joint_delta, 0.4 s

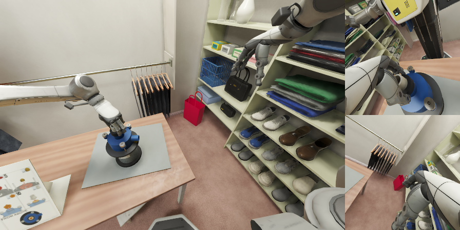R joints 64 84 -17 113 -94 100 -138, 499 -323 527, 0 0 -100, 100 0 0, 104, tips 9 -10 133, 25 112 135, 7 113 135, -11 113 131. L joints 88 67 -104 90 -37 69 74, 538 217 260, 0 -1 -100, 58 82 -1, 55, tips 13 -14 134, 26 -85 136, 7 -85 136, -11 -44 71. Torso joints 765. Base. Camera 138 -11 700, 73 -10 -68, -13 -99 0

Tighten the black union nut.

R499501501502501500501500 L537378501411379749157480t504458488i498522495m499521493r500500497 B500500500
